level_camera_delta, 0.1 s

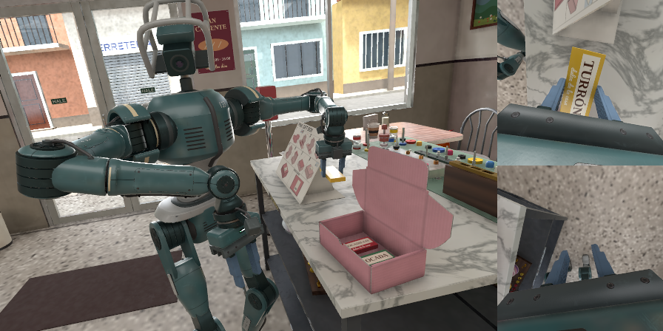R -47 403 512, 14 98 -11, -71 2 -71, 41. L 256 365 964, -1 98 21, 100 0 5, 51. Base. Camera 530, -3 30 95, 99 11 0

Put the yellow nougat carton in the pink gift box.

R500500500 L470504451500496500498
